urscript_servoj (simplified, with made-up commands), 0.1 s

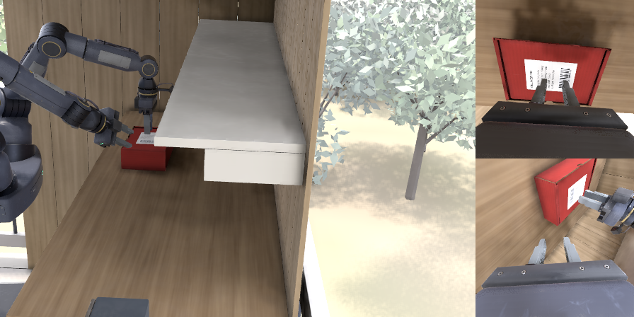R joints 27 11 32 124 -110 -11 -47, 483 -110 156, 64 53 -56, 10 66 74, 35. L joints -49 55 -60 73 26 74 -13, 543 98 113, 0 0 -100, -15 -99 0, 31. Torso joints 466. Base. Camera 579 -1924 836, 13 92 -38, 99 -12 5
right: servoj([0.4664, 0.1984, 0.5636, 2.1712, -1.9281, -0.1884, -0.8116])
right: rq_move(173)
left: servoj([-0.8469, 0.9562, -1.0410, 1.2823, 0.4484, 1.2927, -0.2283])
left: rq_move(184)
set_torso([0.466])
set_base([0.000, 0.000, 0.0000])

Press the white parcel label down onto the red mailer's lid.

right: servoj([0.4816, 0.1133, 0.4879, 2.1740, -2.0515, -0.3072, -0.7027])
right: rq_move(92)
left: servoj([-0.8563, 0.8700, -1.0958, 1.2946, 0.4047, 1.3537, -0.2761])
left: rq_move(94)
set_base([0.000, 0.000, 0.0003])
